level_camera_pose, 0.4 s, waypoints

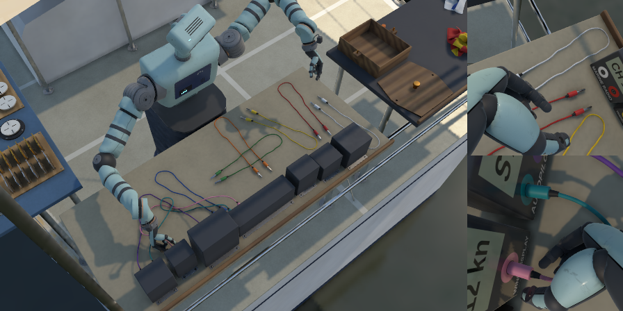R -285 1587 610, 86 45 -23, -50 77 -38, 16, tips 13 19 104, 13 60 105, 6 37 62. L 300 1407 1297, -19 50 -85, -65 -71 -27, 18, tips 13 -18 104, 13 -61 105, 5 -36 62. Base. Camera 1628, -3 84 54, 100 3 0
R429897403586545477450577462016t500500500i500500500m500500500 L575852574481550415435429473018t500500500i500500500m500500500 B500500500

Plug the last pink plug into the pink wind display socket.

R427896404586545477450577461019t500498500i500501500m499500501 L575852575481550415435429473018
